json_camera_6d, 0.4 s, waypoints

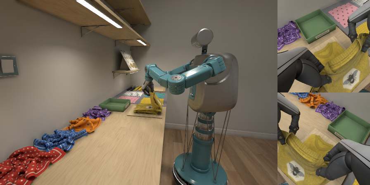R 118 -19 1250, 43 88 -18, -89 45 5, 2, tips 14 35 125, 19 52 126, 5 53 126. L 100 10 1124, 52 75 40, 84 -38 -39, 2, tips 13 -35 125, 17 -52 126, 3 -52 126. Base. Camera 1220, 1 -98 -22
{"right": {"position": [0.118, -0.019, 1.250], "rotation": [-0.127, -0.134, -0.983, -0.892, 0.449, 0.053], "gripper": 0.002, "thumb": [0.014, 0.035, 0.125], "index": [0.019, 0.052, 0.126], "middle": [0.005, 0.053, 0.126]}, "left": {"position": [0.100, 0.010, 1.124], "rotation": [0.138, -0.541, 0.829, 0.841, -0.379, -0.387], "gripper": 0.002, "thumb": [0.013, -0.035, 0.125], "index": [0.017, -0.052, 0.126], "middle": [0.003, -0.052, 0.126]}, "base": [0.000, 0.000, 0.000]}

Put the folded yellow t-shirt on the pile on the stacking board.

{"right": {"position": [0.050, 0.035, 1.273], "rotation": [-0.142, -0.130, -0.981, -0.875, 0.480, 0.063], "gripper": 0.000, "thumb": [0.017, 0.059, 0.116], "index": [0.020, 0.034, 0.118], "middle": [0.005, 0.045, 0.121]}, "left": {"position": [0.031, 0.063, 1.147], "rotation": [0.130, -0.539, 0.832, 0.825, -0.407, -0.393], "gripper": 0.000, "thumb": [0.017, -0.059, 0.116], "index": [0.020, -0.035, 0.119], "middle": [0.004, -0.045, 0.122]}, "base": [0.000, 0.000, 0.000]}
